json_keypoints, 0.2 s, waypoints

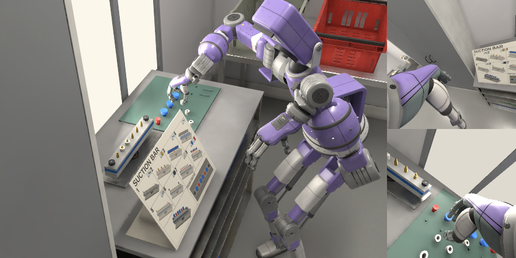R 419 -389 904, 0 0 -100, 76 -65 0, 32, tips 15 23 124, 24 70 125, 6 70 125, -10 40 66. L 434 388 1221, 0 0 -100, -100 0 0, 96, tips 15 12 123, 21 -106 124, 4 -106 125, -13 -107 122. Base. Camera 953 1166 2033, -28 -73 -62, -93 36 0
{"right": {"points": [419.2, -389.1, 1023.9, 399.7, -372.7, 903.8, 439.1, -406.2, 903.9], "thumb": [14.8, 23.5, 124.4], "index": [24.2, 70.5, 125.2], "middle": [6.4, 69.9, 125.4], "ring": [-9.8, 40.4, 66.2]}, "left": {"points": [433.6, 388.0, 1341.3, 375.9, 388.0, 1221.1, 491.9, 387.8, 1221.4], "thumb": [15.0, 12.0, 123.1], "index": [21.1, -105.7, 124.2], "middle": [4.0, -106.2, 125.3], "ring": [-12.5, -106.9, 121.5]}, "base": [0.0, 0.0, 0.000]}

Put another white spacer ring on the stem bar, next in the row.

{"right": {"points": [378.5, -413.9, 1010.7, 358.5, -397.6, 890.7, 397.8, -430.9, 890.7], "thumb": [14.9, 23.4, 124.4], "index": [24.1, 70.1, 125.2], "ring": [-9.8, 40.4, 65.5]}, "left": {"points": [433.8, 388.1, 1341.2, 375.8, 388.1, 1221.2, 491.8, 388.1, 1221.2]}}
